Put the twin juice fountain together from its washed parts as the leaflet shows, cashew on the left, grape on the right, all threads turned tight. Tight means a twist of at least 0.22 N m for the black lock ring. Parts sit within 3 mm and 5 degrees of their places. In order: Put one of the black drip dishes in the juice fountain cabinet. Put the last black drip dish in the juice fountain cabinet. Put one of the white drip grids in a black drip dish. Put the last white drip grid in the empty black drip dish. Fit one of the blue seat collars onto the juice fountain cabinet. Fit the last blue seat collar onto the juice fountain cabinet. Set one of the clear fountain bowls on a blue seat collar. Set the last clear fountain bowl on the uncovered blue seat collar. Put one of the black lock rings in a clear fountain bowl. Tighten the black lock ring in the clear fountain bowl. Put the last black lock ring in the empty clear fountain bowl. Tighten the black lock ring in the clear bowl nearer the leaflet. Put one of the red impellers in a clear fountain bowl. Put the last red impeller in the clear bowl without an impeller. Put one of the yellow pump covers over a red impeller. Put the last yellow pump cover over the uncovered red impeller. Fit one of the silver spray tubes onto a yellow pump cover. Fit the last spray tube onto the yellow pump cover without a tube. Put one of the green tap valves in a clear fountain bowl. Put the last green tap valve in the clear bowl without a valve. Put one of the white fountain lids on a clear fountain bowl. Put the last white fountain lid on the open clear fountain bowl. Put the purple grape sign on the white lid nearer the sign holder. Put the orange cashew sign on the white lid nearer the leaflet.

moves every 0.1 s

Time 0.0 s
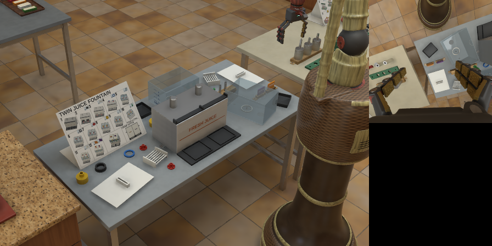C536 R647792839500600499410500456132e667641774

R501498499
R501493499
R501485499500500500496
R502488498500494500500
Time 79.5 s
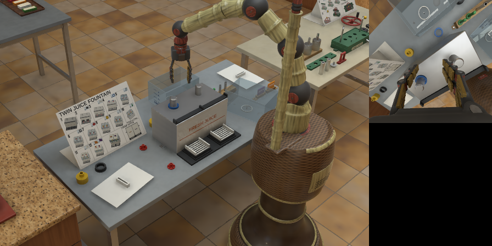C536 R500823789501600497598500519073e581703743

R521525556500472500500
R520531552500474500500
R517541546500477500500
R513549538501481500500
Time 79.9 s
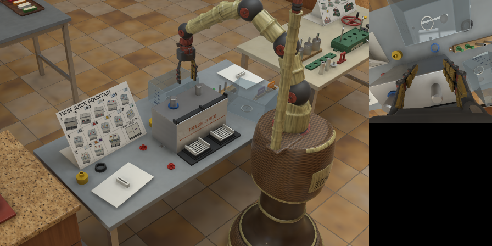C536 R508838810502600496585500553074e578711756

R510556527501486500500
R507559517501491500500
R505556509501495501500
R504548504501497501500
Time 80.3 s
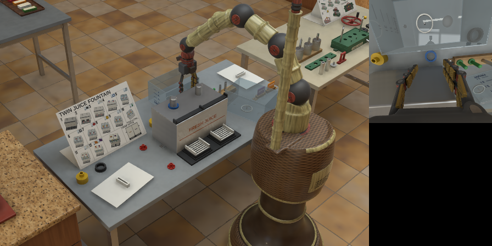C536 R510862817502600496578500563074e571724767

R503535502
R502523501
R501510500
hold
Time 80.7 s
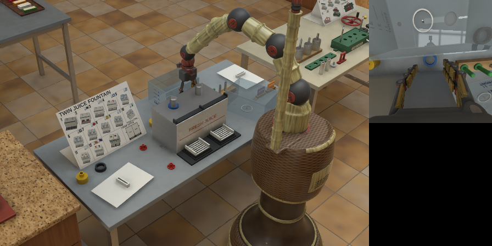C536 R510871817502600497577500564074e568730769

R501499499
hold
hold
hold
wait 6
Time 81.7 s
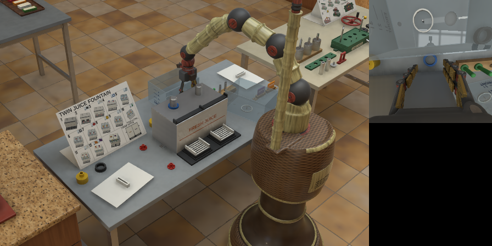C536 R510871817502600497577500564074e568730769

R501505499
R501512498
R501520498
R501523499501500500500
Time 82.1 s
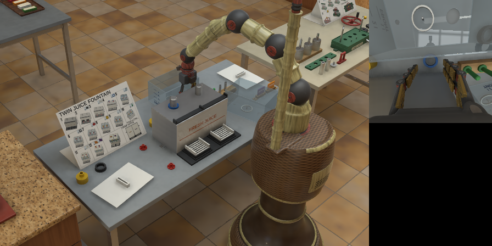C536 R510877817502600497577500564074e566733770

R501524500
R501521500
R501515500
R502510499
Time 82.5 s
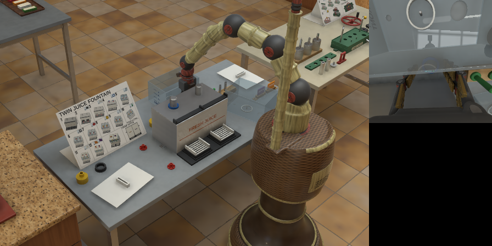C536 R510886817503600498577499564074e564740772

hold
R501500500
hold
R501499500500500500471
hold
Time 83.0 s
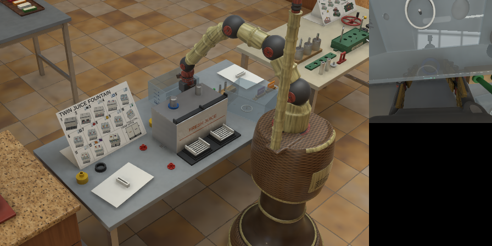C536 R510888817503600498577499564074e563741773

hold
hold
hold
hold
hold
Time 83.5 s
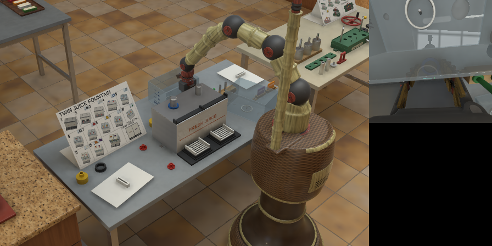C536 R510888817503600498577499564059e563741773

hold
hold
hold
hold
hold
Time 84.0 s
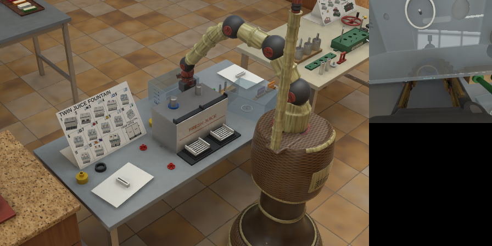C536 R510888817503600498577499564054e563741773

R501488500
R501477500
R501460500
R502449499
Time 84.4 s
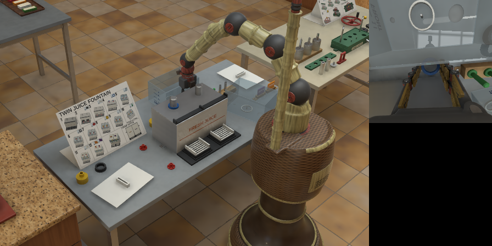C536 R510879817502600498577499564054e566735771

R501440499
R503438497
R503437496499501500500
R504437494
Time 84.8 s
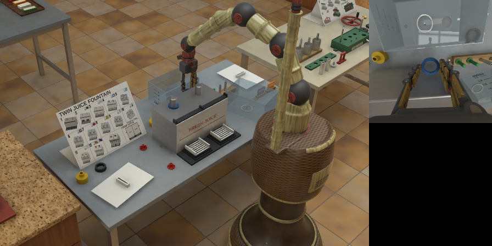C536 R510854816502600498578500563054e574720764

R506438490500501500500
R509441483500502500500
R513445474500503500500
R518451465500504500500
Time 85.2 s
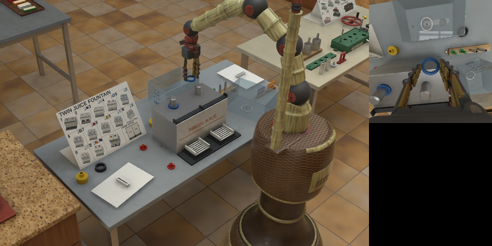C536 R513830809501600499579500561054e585706753

R522458459500505500500
R522467457500505500500
R519488463499505500500
R514508473499504500500
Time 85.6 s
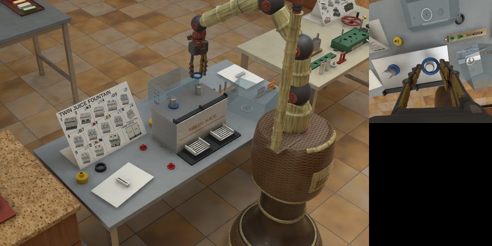C536 R522817791499600501584500555054e597695740

R508518486
R503516496
R502509499
hold
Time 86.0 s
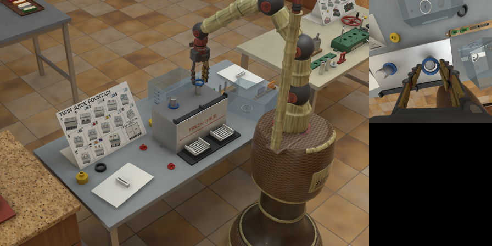C536 R523824788500600500585500553054e597696740

hold
hold
hold
hold
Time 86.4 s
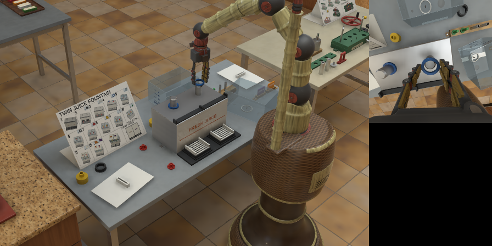C536 R524824788500600500585500553054e597696739

hold
hold
hold
R501500500
R501502500500500499500
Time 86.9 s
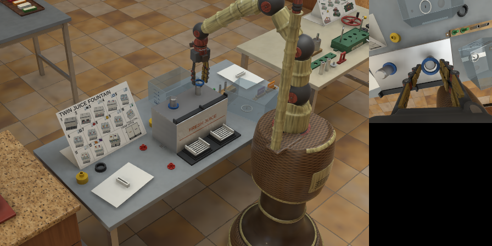C536 R524824788500600500585500553054e597696739

R501503500
R500502500499500499500
R501502500499500499500
R501502500499502499500
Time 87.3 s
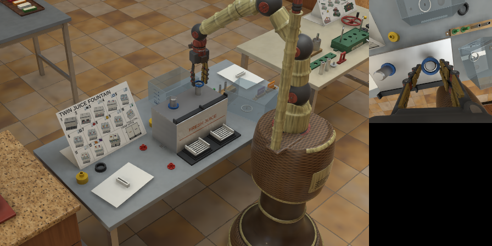C536 R523826788502600499585499553054e595697741

R501502500500514500500
R501502500500528500500
R502503499500534500500
R502503500500535500500
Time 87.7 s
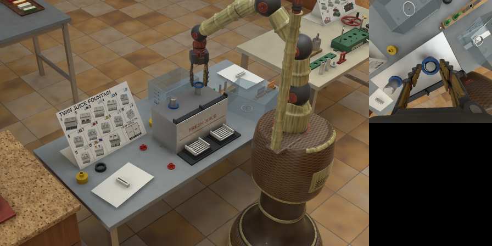C536 R523828788502600498599499516054e594698741

R502502500500534501500
R502502500500534501500
R502502500500535500500
R501503500500533500500
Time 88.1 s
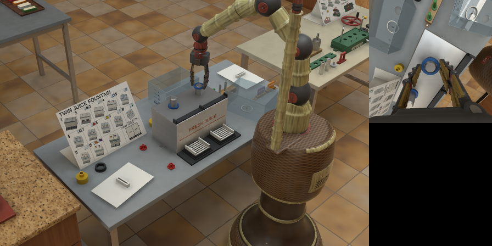C536 R523830788500600498593499464054e594698742

R501503500500526500500
R502503500500518500500
R502503500500514500500
R501504500500514500500
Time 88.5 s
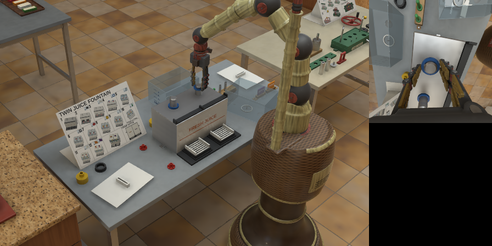C536 R523832788500600498580499440054e593699742

R501504499500514500500
R501504499500514501500
R502503500500514501500
R502503500500514500500
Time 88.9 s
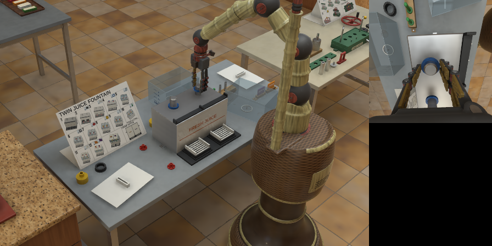C536 R523834788499600498565499424054e593700743

R502503500500513500500
R501504500500513500500
R501503500500514501500
R501503500500514501500
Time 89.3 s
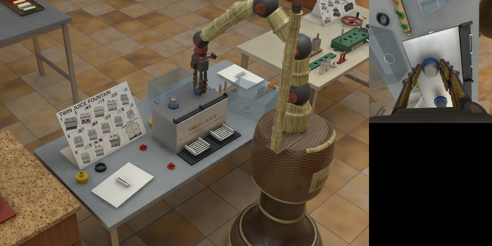C536 R523836788498600498549499413054e592700743

R502503499500514500500
R502504499500514500500
R501504500500514500500
R501503500500513500500
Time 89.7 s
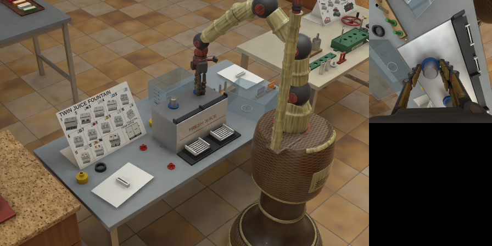C536 R523838788498600499529499404054e591701744

R502503500500508500500
R502503500
R502502500
R501502500
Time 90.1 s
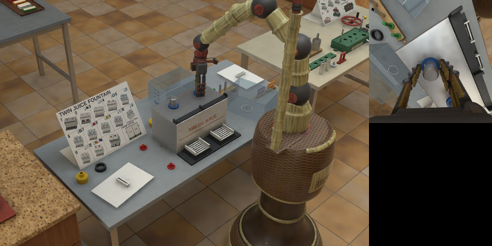C536 R523840788498600499525499403054e590702744

hold
R501498500
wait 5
R502498500500500500512
hold
R501499499
